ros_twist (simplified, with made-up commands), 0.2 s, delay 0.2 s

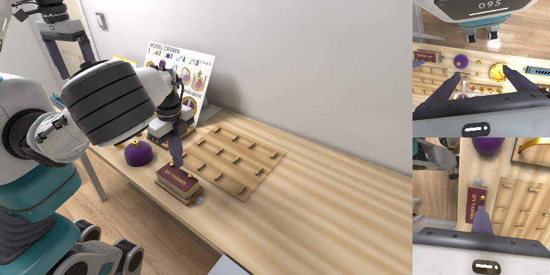R 266 -389 86, 0 -1 -100, 96 -27 0, 0. L 302 -40 297, 0 0 -100, 0 100 0, 128. Base. Camera -169 -718 580, 71 37 -60, 42 -90 -6

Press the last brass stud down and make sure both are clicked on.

right_twist: {linear: {x: 0.010, y: 0.019, z: -0.050}, angular: {x: 0.00, y: 0.00, z: 0.00}}
right_gripper: {position: 0.000}
left_twist: {linear: {x: 0.000, y: 0.000, z: 0.000}, angular: {x: 0.00, y: 0.00, z: 0.00}}
left_gripper: {position: 0.128}
cmd_vel: {linear: {x: 0.000, y: 0.000}, angular: {z: 0.00}}
